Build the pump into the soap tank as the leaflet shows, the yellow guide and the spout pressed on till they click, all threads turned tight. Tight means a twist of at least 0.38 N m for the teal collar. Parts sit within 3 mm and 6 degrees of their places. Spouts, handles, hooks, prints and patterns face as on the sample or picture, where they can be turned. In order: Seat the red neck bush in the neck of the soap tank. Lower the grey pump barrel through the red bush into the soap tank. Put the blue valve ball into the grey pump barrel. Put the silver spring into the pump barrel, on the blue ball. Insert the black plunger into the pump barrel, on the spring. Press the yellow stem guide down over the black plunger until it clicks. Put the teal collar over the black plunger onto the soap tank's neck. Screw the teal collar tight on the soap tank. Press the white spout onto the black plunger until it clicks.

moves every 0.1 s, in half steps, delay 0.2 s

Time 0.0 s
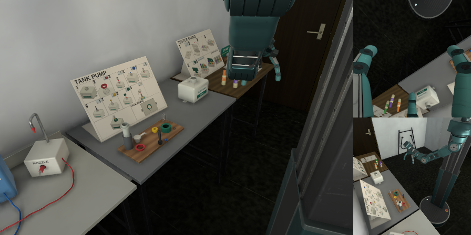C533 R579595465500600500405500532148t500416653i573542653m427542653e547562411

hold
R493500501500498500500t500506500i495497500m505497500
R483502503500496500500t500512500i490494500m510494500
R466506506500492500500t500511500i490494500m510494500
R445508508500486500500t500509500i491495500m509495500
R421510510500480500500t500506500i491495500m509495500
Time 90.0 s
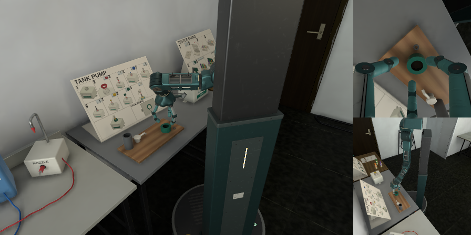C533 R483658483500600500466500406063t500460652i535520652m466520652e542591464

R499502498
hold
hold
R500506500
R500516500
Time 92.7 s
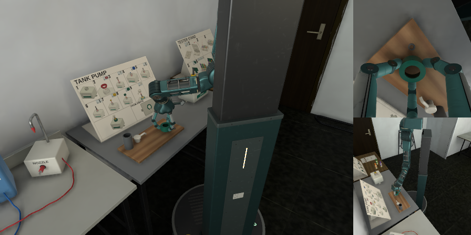C533 R482664482500600500466500406047t500469652i528516652m473516652e541591464

R530440567500494500500
R531436573500492500500
R534436576502492499500
R534438576502492499500
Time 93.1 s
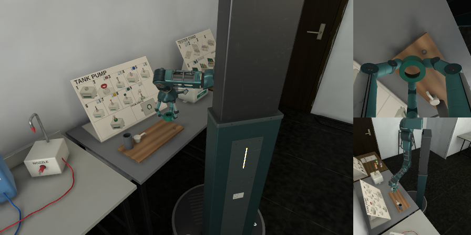C533 R487653493499600499470499405047t500469652i528516652m473516652e547591464

R534438576502492499500
R535440578502492499500
R536444582502490499500
R538450583500490500500
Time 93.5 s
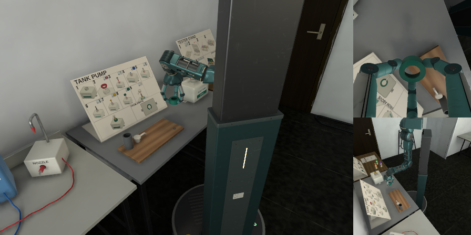C533 R496638512500600499476499403047t500469652i528516652m473516652e548591463

R538454586500490500500
R539460587502490499500
R538464590502490499500
R540470592502490499500
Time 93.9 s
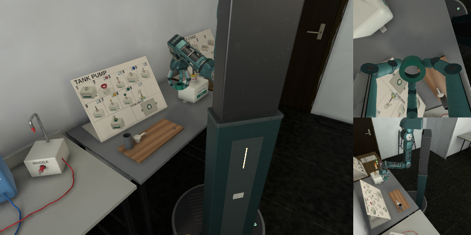C533 R504627530499600499484499401047t500469652i528516652m473516652e543591468

R542476595502490499500
R544484594502490499500
R541488593502490499500
R538490586502492499500
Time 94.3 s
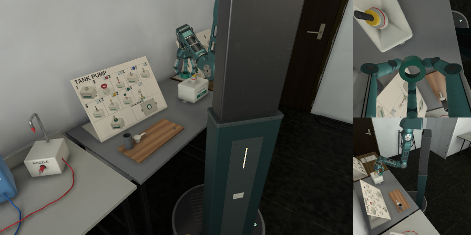C533 R513621551500600499491499400047t500469652i528516652m473516652e539589481

R534492576501492502500
R529494563501494502500
R523496550502496499500
R516500533502496499500
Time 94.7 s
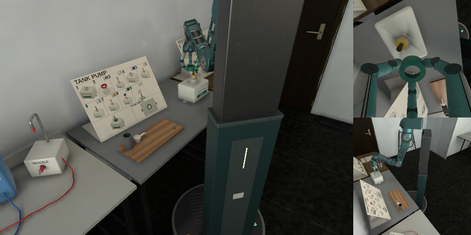C533 R521619569499600499498499400047t500469652i528516652m473516652e538585494

R509504520
R504502509
hold
R500500500
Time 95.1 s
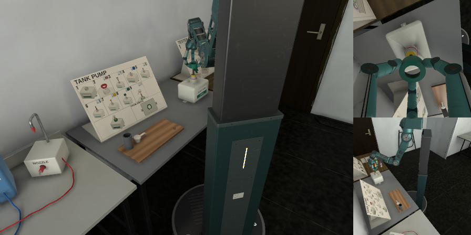C533 R524620576500600500500500400047t500469652i528516652m473516652e539584498

hold
R500502500
R500510500
R497522500
R497536500
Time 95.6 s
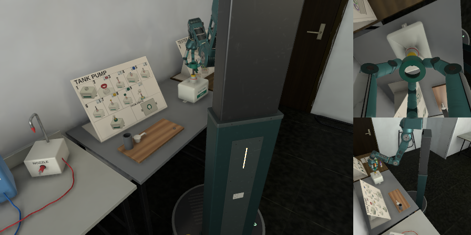C533 R524620576500600500500500400047t500469652i528516652m473516652e539584497

R498546501
R500548500
R500546500t500517493i478487490m521489491
R500538500m521489491
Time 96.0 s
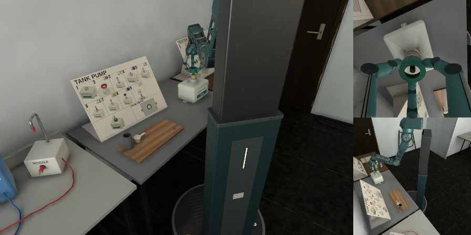C533 R524629576500600500500500400047t500469652i528516652m473516652e539584495

R500530500m521489491
R500522500m521489491
R500518500m521489491
R500514500t500517494m521489491
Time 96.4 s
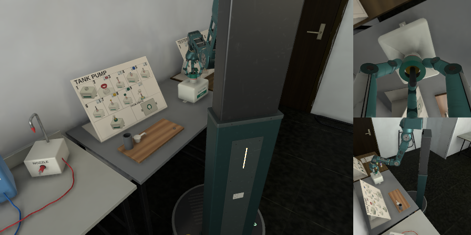C533 R524637576500600500500500400047t500469652i528516652m473516652e539585494

R500514500i479487491m521489491
Rm521489491
Rm521489491
Rm521490491
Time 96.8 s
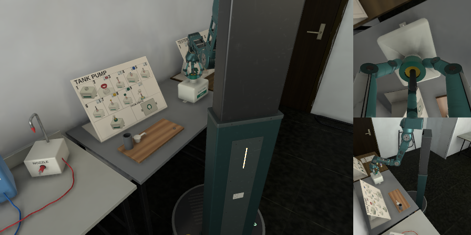C533 R524637576500600501500501400046t500469652i528516652m473516652e539585495

Rm521490491
R499512498498506501500m521490491
R500512497498540501500t500516494i479488491m521490491
R500512497497576502500m520490492
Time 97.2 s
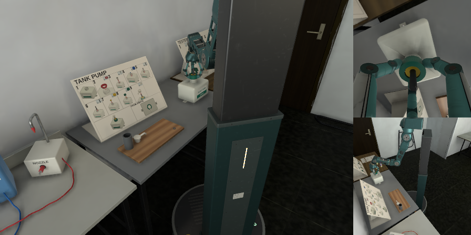C533 R524637576500600501498501400046t500469652i528516652m473516652e539585494

R502512499498594501500m520490492
R500502500500598500500i480488491m519491492
R499500498500598500500i480488492m519491493
R500500500500600500500m519491493
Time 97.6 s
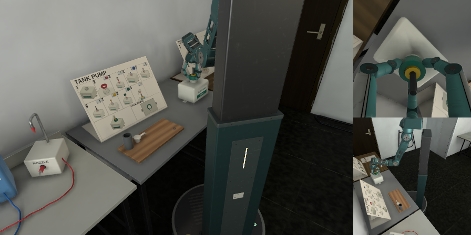C533 R524639576499600500439500420046t500468652i528516652m473516651e535583499

R500500500499600498500m519491493
R500500500499598498500m519491492
R502500499499596498500m519491492
R502498499500598500500m519491492
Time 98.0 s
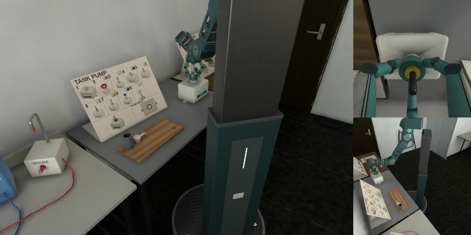C533 R524639576499600501402500482047t500468652i528516652m473516651e530575510

R502498499498598501500m519491492
R502498499497592500500t500513496i485491494m515493495
R503498498499562498500t500504499i495497499m505498499
R503498498500530500500t500499500i501500500m499500500
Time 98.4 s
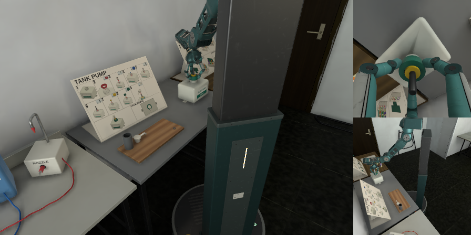C533 R524639576500600501414500551047t500468652i528516652m473516651e528564524

R503498498500508500500t500499500
R502498499500496500500t500498500i501501500m499501500
R500500500500488500500t500498500i501501500m499501500
R500500500500474500500t500498500
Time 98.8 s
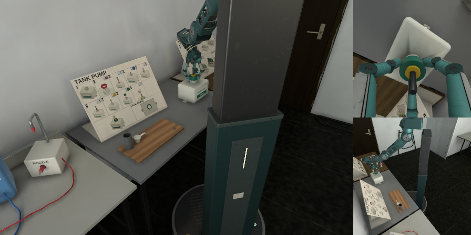C533 R525639576500600500421500561051t500466652i530517653m470517652e528562525

R500502500500442500500i501501499
R500502500501412502500
R499500498501400502500m499500500
R499500498502396499500t500499500i501501500
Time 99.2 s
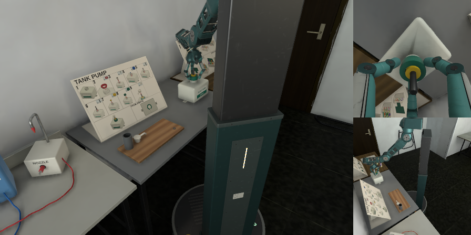C533 R525639576500600500406500534054t500464652i531518652m470518652e528566522

R500500500502396499500m499501500
R502502499500396500500t500499500
R502502499500396500500t500499500m499501500
R500500500500396500500
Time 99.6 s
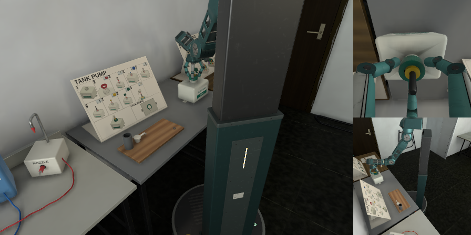C533 R524639576499600500414499449056t500463652i532518652m469518652e532579505

R500500500500396500500
R502500499501400502500t500502500i499499500m502499500
R500500500501418502500t500504500i497498500m504498500
R501500502500438500500t500504500
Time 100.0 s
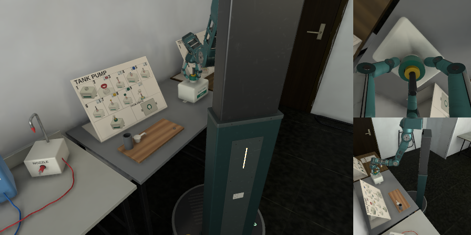C533 R524639576499600499474499404057t500463652i532518652m468518652e538584496

R500502500500462500500t500504500i497498500m504498500
R500502500500488500500t500499500i497498500m499500500
R500502497500536500500t500502499m503498499
R500502497500578500500t500509497i490494497m511494496
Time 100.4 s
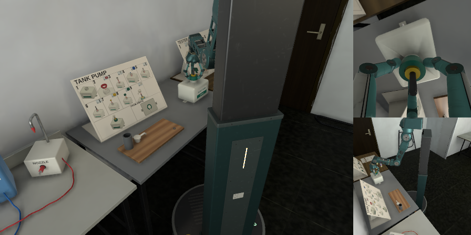C533 R524639576500600499504499400050t500466652i529517652m471517652e540585494

R500502500500596500500t500516495i483490494m519489493
R500500500500600500500t500518494i482489492m520488492
R500500500500600500500
R500500500499600498500
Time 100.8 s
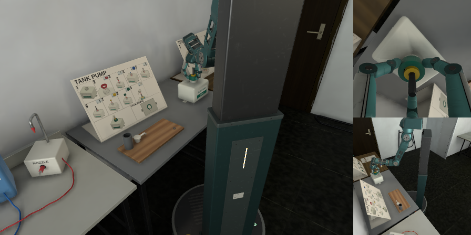C533 R524639576498600500442499418047t500467652i527516652m472516652e535583499

R500500500499600498500
R500500500500600500500
R500500500500600500500
R500500500500600500500
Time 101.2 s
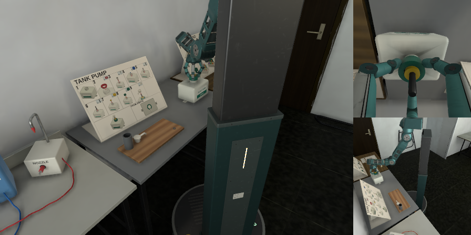C533 R524639576499600501402499480047t500467652i527516652m472516652e530576510

R500500500500600500500
R502498499497594500500t500512496i487492494m515491494
R502498499497564500500t500504499i495497499m505497499
R500498497500530500500t500499500i501500500m499500500
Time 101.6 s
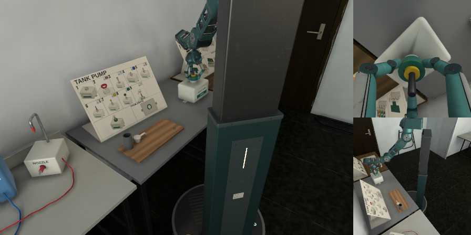C533 R524640576499600501414499551047t500467652i527516652m472516652e528565523

R500498497t500499500
R500500497500498500500t500498500i501501500m499501500
R502500499500488500500t500498500i502501500m499501500
R500500500500474500500
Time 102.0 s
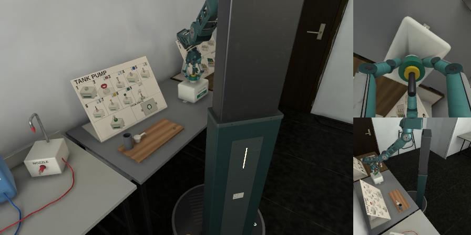C533 R524639576500600501421499561051t500466652i529517652m470517652e528563525

R498502501500444500500
R498500501500412500500
R499500498500398500500i501501500m499501500
R502500499500396500500t500499500i502501500
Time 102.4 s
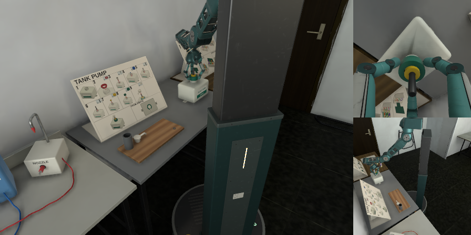C533 R524640576499600501403499525054t500464652i530518652m469518652e528569518

R502500499500396500500
R502500499500396500500
R500500500500396500500t500499500
R502500499501398502500
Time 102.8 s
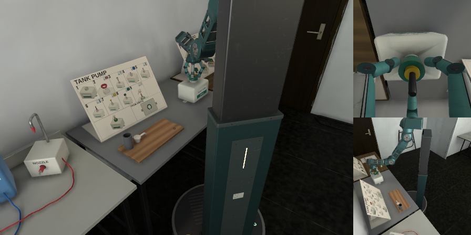C533 R524639576499600499414499449057t500463652i532519652m468518652e532579505

R502500499501398502500
R502500499502400499500t500502500i498499500m502499500
R500500500502416499500t500504500i496498500m504498500
R501500502501438502500t500504500
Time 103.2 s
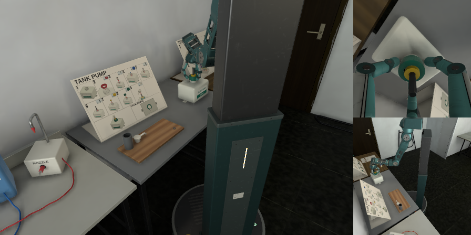C533 R524639576499600499473499404057t500463652i532519652m468518652e538584496

R503502500500462500500t500504500i496498500m504498500
R500502500500488500500t500500501i499499500m501500500
R499500498500536500500t500505499i492496498m508495498
R499500498500578500500t500512496i485491494m516491494
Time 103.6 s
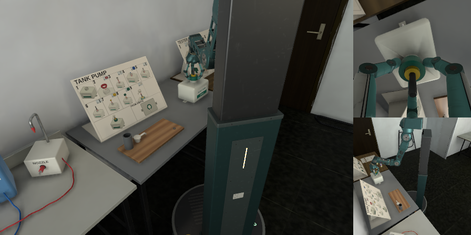C533 R524639576499600499503499400050t500466653i529517652m471517653e540585494

R500502500500596500500t500518493i480488491m520488491
R500500500500600500500
R500500500499600498500
R502500499499600498500t500516494i482489492
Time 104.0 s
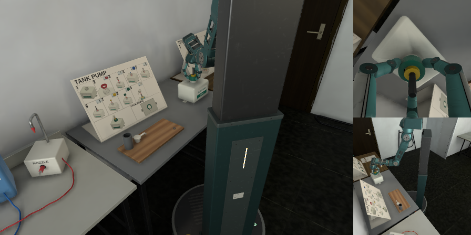C533 R524640576498600500442499418047t500467652i527516652m474515652e535583499

R502500499500600500500m518489492
R502500499500600500500
R502498499499600498500
R502498499497600500500
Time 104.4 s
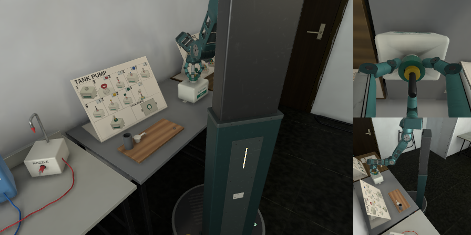C533 R524640576499600501402499480047t500467652i527516652m474515652e530576510

R500500497500600500500
R500498497500594500500t500512496i486491495m514491494
R500498497498564501500t500504499i495497499m505497499
R500498497498532501500t500499500i501500500m499500500
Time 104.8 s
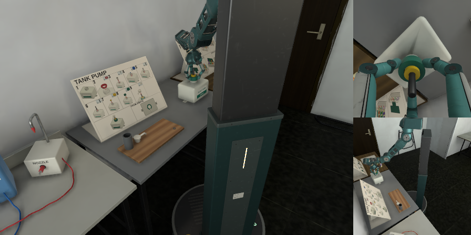C533 R524640576500600502414499551047t500467652i527516652m473515652e528565523

Rt500499500
R500500497500502500500t500498500i501501500m499501500
Rt500498500i502501500m499501500
Rt500498500
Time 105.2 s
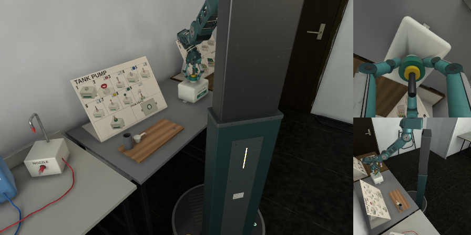C533 R524640576500600501422499563051t500465652i529517652m471517652e528562526

R500500500500494500500t500499500m500500499
R500500500500462500500
R498500501500426500500
R500500500500410500500
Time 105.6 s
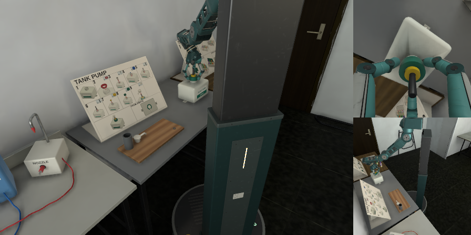C533 R524640576499600501415499553054t500463652i531518652m470517652e528564524

R500500500500410500500
R500500500502410499500i501501500m498501501
R500500500502408499500
R502500499500408500500t500499500
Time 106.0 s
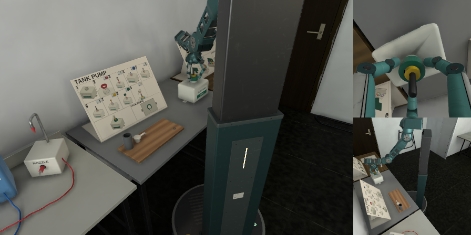C533 R524640576499600500401499488055t500463652i531518652m470517652e529574512

R500500497500410500500m499501500
R500500500500410500500i501501500
R500500500500410500500
R502502499500408500500
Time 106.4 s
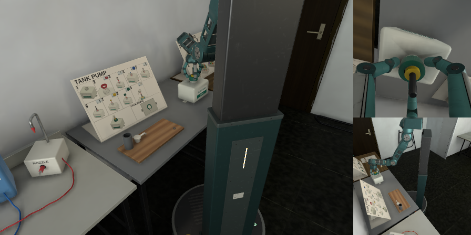C533 R524640576499600500431499428057t500463652i532518652m468518652e534581501

R502502499502412499500t500502500i498499500m502499500
R501500502503424500500t500505500i496498500m504498500
R501498502501440502500
R502500499500462500500t500504500i496498500m504498500
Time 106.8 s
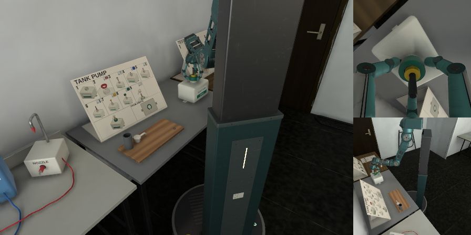C533 R524640576500600500488500401054t500464652i531518652m469518652e539585495

R500500500500488500500t500499500i496498500m501500500
R500502500500536500500t500505499i493496498m507496498
R499502498500578500500t500512496i486492495m515491494
R500500500500596500500t500518494i481489492m522487491
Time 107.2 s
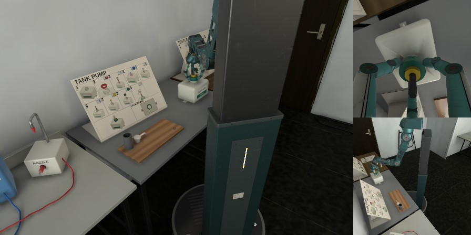C533 R524640576500600500500500400050t500466652i529517652m471517653e540585494

R500500500499600498500m520488491
R498500501499602498500
R498500501500602500500m520488491
R500500500500600500500
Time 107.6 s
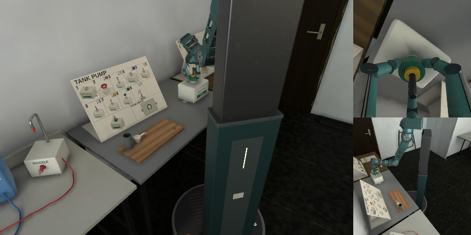C533 R524640576500600500428500431047t500468652i527516652m472516652e534581501

R500500500499600498500
R498500501499600498500
R501500502500600500500
R501498502500600500500
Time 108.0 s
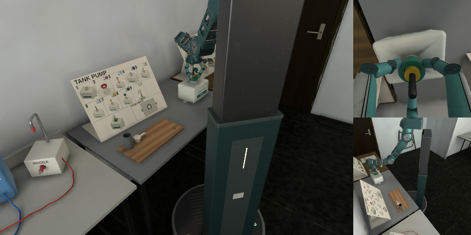C533 R524640576500600500400500499047t500468652i527516652m472516652e529573514

R500498500500594500500t500512496i486492495m515491494
R500498500498564501500t500504499i495497499m505497499
R500498500498530501500t500499500i501500500m499500500
Rt500499500
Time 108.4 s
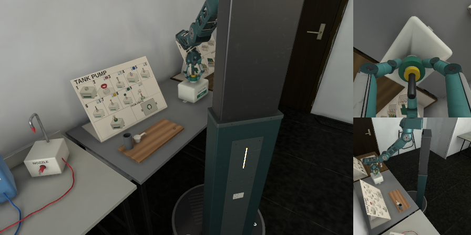C533 R524640576500600500419500559047t500468652i527516652m472516652e528561526

R502500499500498500500t500498500i501501500m499501500
R500500500500488500500t500498500i502501500m499501500
R500500500500474500500t500497500i502501500m498501500
R501500502501442502500t500498500
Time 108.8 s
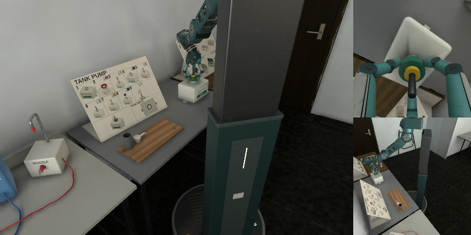C533 R524640576500600500419500559052t500465652i529517652m470518652e528561527

R500502500501412502500i502501500
R499500498500400500500
R500500497502398499500
R499500498502396499500t500499500i501501500
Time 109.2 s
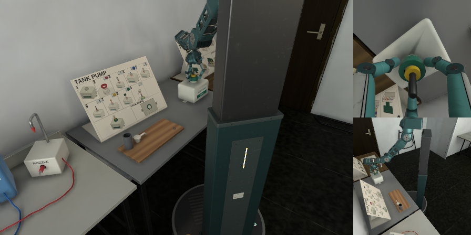C533 R524640576499600500401499515056t500463652i531518652m468518652e528568519

R502500499500396500500m499500500
R502500499500396500500
R502502499500396500500
R502500499500396500500
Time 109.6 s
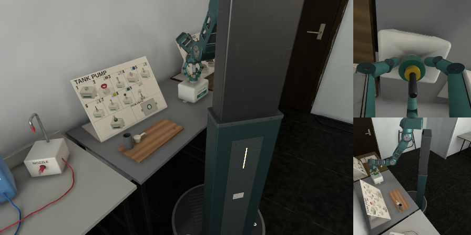C533 R524640576500600500425499434058t500462652i532519652m468519652e533581502

R500500500501400502500t500503500i498499500m502499500
R500500500503416500500t500505500i496497500m504497500
R503500500502438499500t500505500
R503500500500462500500t500505500i496498500m504498500
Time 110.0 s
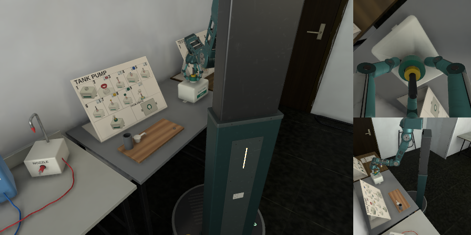C533 R524640576500600500488500401054t500465652i531518652m469518652e539585495

R500500500500490500500t500503499i496498499m504498499
R500502500500536500500t500509497i488493496m512493496
R499502498498576501500t500514495i481489492m519489492
R499500498500596500500t500516494i480488491m521488491
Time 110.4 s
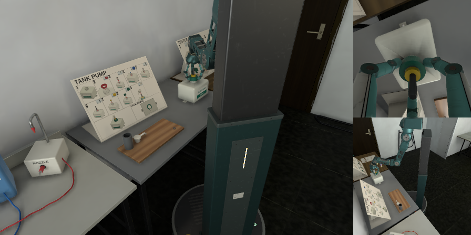C533 R524640576500600500493500400049t500468652i529516652m472516652e539585494

R500500500499600498500m520489491
R500500500499602498500
R499500498500602500500
R499500498500600500500
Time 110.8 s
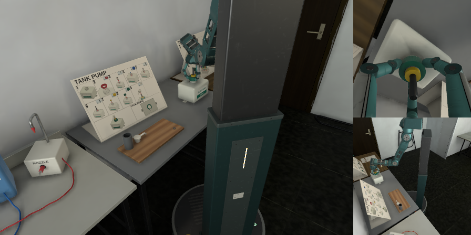C533 R524640576499600500428499431047t500469652i528516652m472516652e534581501

R500500500499600498500
R498500501499600498500
R498498501500600500500
R498498501500600500500
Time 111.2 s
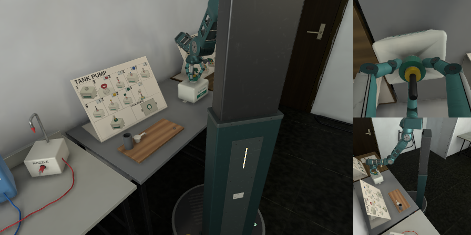C533 R524641576500600500400500499047t500469652i528516652m472516652e529572514

R500498500500594500500t500511496i485492494m515492494
R500498500500564500500t500504499i495497499m505497499
R500498500500530500500t500499500i501500500m499500500
R500498500500510500500t500499500
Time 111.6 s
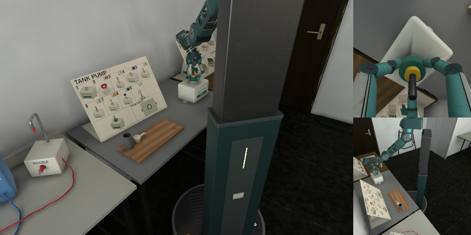C533 R524641576500600501419500559048t500468652i528516652m472516652e528562526

Rt500498500i501501500m499501500
Rt500498500i502501500m499501500
Rt500497500m498501500
R500500500498494501500t500499500
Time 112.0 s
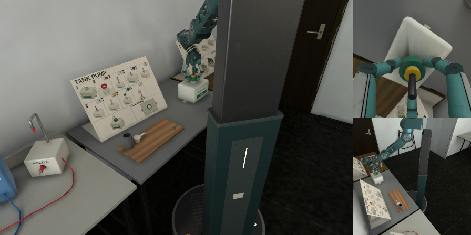C533 R524640576500600501422500562052t500466652i530517652m470517652e528560527

R500500500498456501500t500499500i501501500
R498500501500412500500t500499500m499501500
R499502498500394500500i501501500
R500500497500392500500t500499500
